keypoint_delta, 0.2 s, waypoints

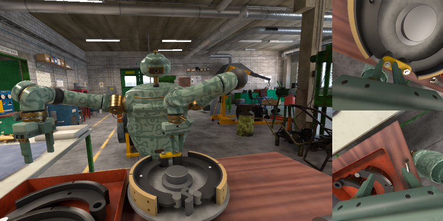R -452 205 509, -1 100 1, 9 -1 100, 74. L 35 252 611, 1 100 0, -94 1 -35, 26. Base. Camera 358, -1 14 99, 100 4 0

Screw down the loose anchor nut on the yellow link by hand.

R500500500 L500500501513499480487499517 B500500500
